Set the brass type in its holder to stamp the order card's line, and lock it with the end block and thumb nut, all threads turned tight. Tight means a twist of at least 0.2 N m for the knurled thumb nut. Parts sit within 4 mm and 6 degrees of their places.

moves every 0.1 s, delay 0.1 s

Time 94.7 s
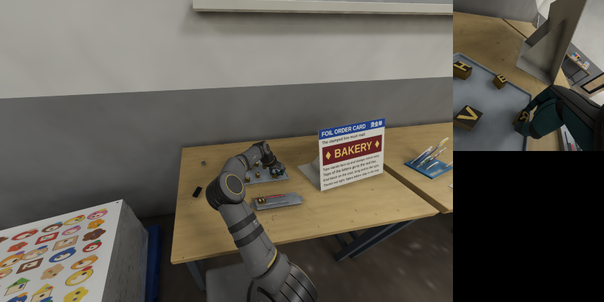C539 R563647388501599512599500489011t513522605i513554606m506536561e499585315

R501497500t501516496m500500497
R501492500m500500497
R500483499500496500500t501514496
R499472496500490500500m500500497
R496467489500480501500
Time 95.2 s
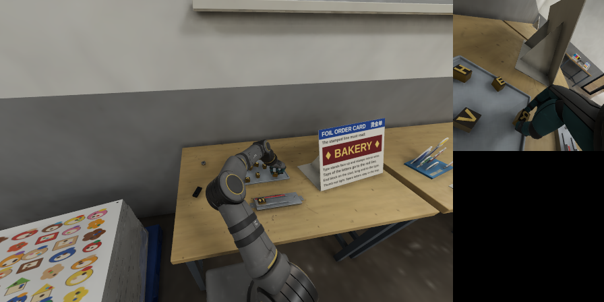C539 R563644388501599512600500491010t513523605i513554605m506536557e499583315

R492471479500469502500
R489482472499461503500m500500498
R488492468499457503500
R488498469498457503500
R488500471497456503500m500501499
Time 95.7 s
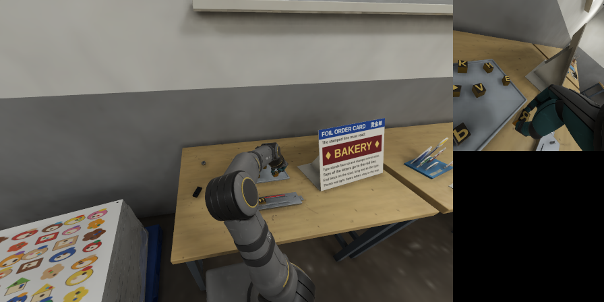C539 R559634378492599510591503542010t513523604i513554605m506536554e502564297

R488501474497459503500
R489500478497463503500
R490501480498467503500e550485470
R491501481497469502500e531492478
R491502480497470502500
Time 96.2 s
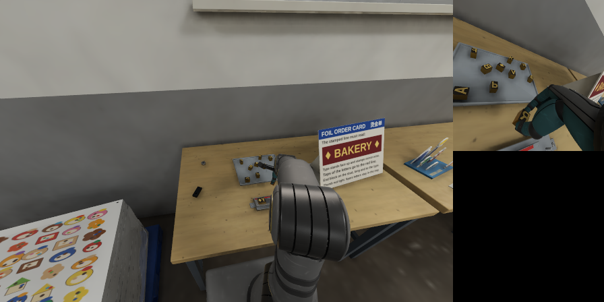C539 R554634367486599499553508585011t513523604i513554605m506537553e526549279

R491500480497470501500
R489500476498466501500
R486501472498462501500
R486505472498464501500e490500496
R488511476498472500500
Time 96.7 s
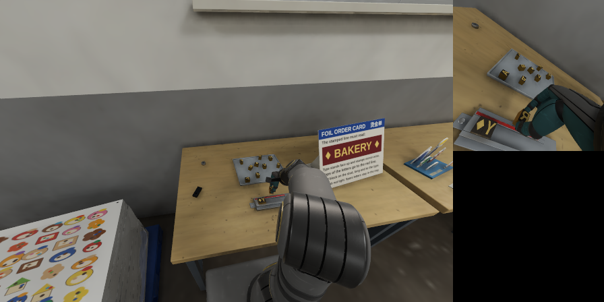C539 R549635355487598488505513599011t513523604i513554605m506537553e528548273

R493515484499483500500
R496515492499492500500
R499510497
R500505500
hold
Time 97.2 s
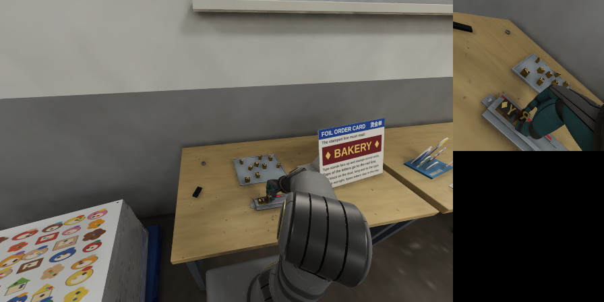C539 R546641350490598484484514598011t513523604i513554605m506537553e528548274

hold
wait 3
R498502501
R496504502
R496505502
R498504502
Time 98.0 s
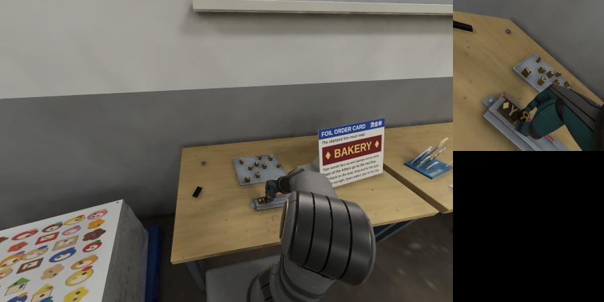C539 R545642350490598484484514598011t513523604i513554605m506537553e529548274

R500504502
R500503502
R500504500504500501500
R500504498508500501500
R500505497511500502500
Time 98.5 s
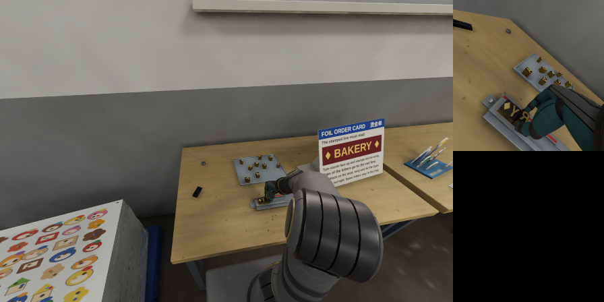C539 R545644350490599486484512598011t512522604i513553605m506537553e531548275

R501504497510501501500
R501503498507501501500
R500502499e495500501
R499501500e497500502
Re498500502
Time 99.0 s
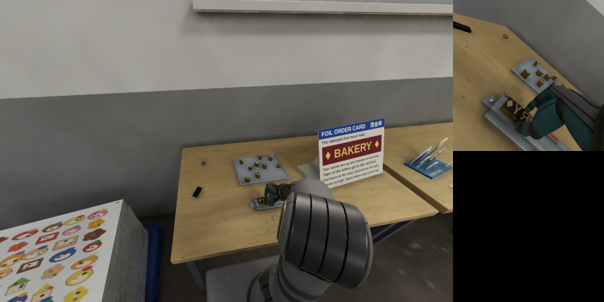C539 R545645350488599498485500599011t512522604i513554605m506537553e528548274

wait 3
Rt501507498i501493498
Rt500501500i500499500
R500502500t500499500i500501500
Rt500499500i500502500
Rt500498500i500503500
Rt500497500i500503500
Rt500495500i500508500m500499503
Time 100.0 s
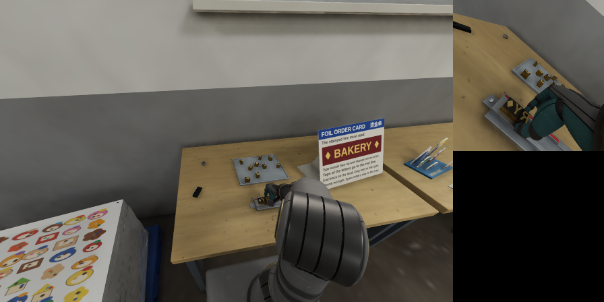C539 R544645350488599498485500599014t512520604i513555605m506537553e528548274

Rt501497500i500509500m500500505
Ri500510501m500500505
Ri500505500m500500505
Rt500501500i500499500m499500504
R500499501m499500504
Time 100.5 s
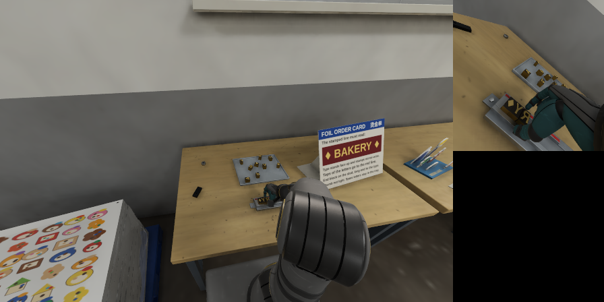C539 R544646350488599498485500599022t513516604i513564605m506537559e528548274

R500494501
R500486502m500500501
R505480512500502499500
R514479529499505499500
R523485545499507498500
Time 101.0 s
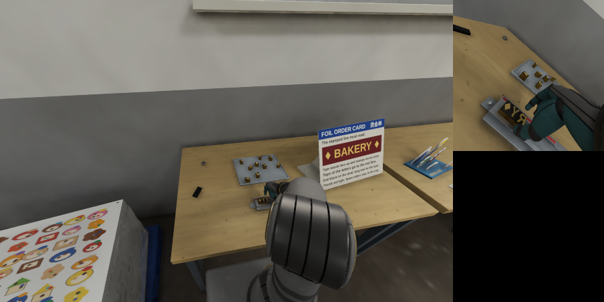C539 R545642351488599498485500599020t513517604i513562605m505537562e524549273

R528490554500510497500e573504513
R529494560502512496500e568511522
R529499563502513495500e549517534
R529502565501514495500e534520544
R530503565500514495500e523523547
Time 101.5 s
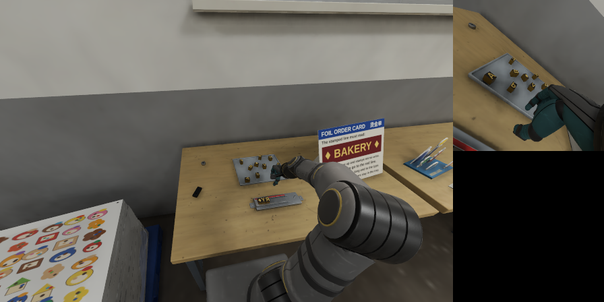C539 R556637373492600499500501600020t513517604i513562605m505537562e549551281

R529502562500514495500e517525547
R527502557500512495500e515527543
R523503549501510496500e514528537
R519506540501507497500e512527531
R514510530501505498500e509524524
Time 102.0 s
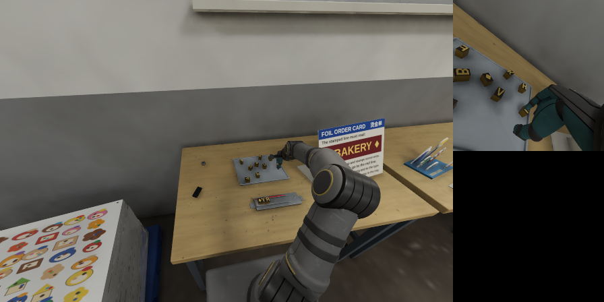C539 R568638399498600500519501598020t513517604i513562605m505537562e558563301

R509512518e506517516
R504511509500501499500e505510509
R501507503500500499500e504505503
Re504503501
hold
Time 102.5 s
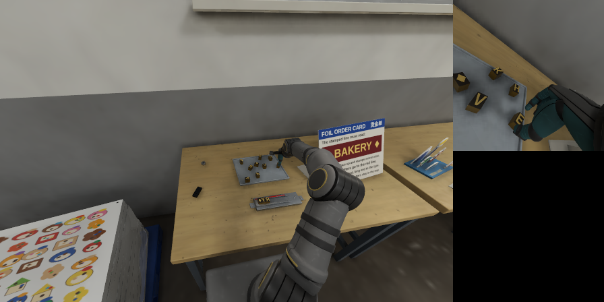C539 R573642407499600500524500597020t513517604i513562605m505537562e561570307

R500500500
hold
hold
R501502500500501500500e502502500
R502504501500503499500e503503501
R502507501
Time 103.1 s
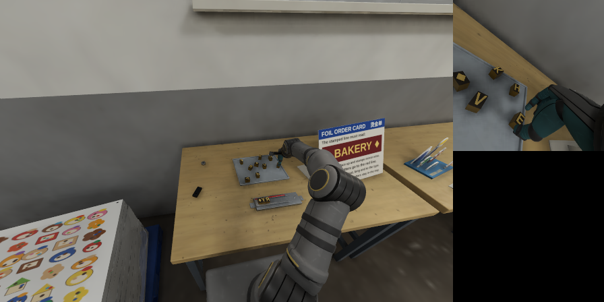C539 R573642407500600500524500597020t513517604i513562605m505537562e562570307

R501509500
R500511500
R500510500e505505501
R500507500e506505501
R500504500e506504500
